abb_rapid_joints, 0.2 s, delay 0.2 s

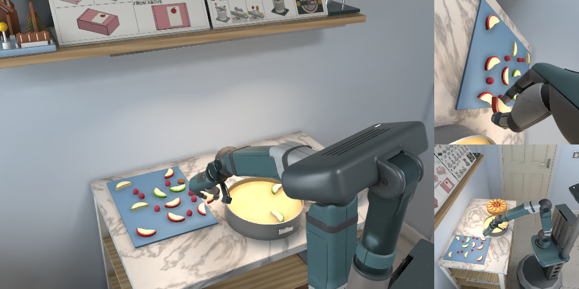R joints 13 2 116 23 -53, 549 -132 99, 12 -52 -85, 88 45 -15, 10, tips 15 28 124, 16 62 125, 7 44 69. Torso joints 470. Base. Camera -200 635 894, 59 -63 -50, -72 -69 1
MoveAbsJ [13.1,2.1,115.5,22.5,-52.7], vmax, fine, tool0;
g_MoveTo 10.2;
Set_thumb [15.4,27.6,124.4];
Set_index [15.7,61.8,125.4];
Set_middle [6.8,43.7,69.1];
Set_torso [470.4];
Set_base [0.0,0.0,0.0];

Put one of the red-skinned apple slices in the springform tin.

MoveAbsJ [23.0,-10.4,127.0,26.3,-57.7], vmax, fine, tool0;
g_MoveTo 0.0;
Set_thumb [14.9,31.3,123.8];
Set_index [16.0,57.7,123.9];
Set_middle [6.7,43.6,69.5];
Set_base [0.2,0.0,0.0];
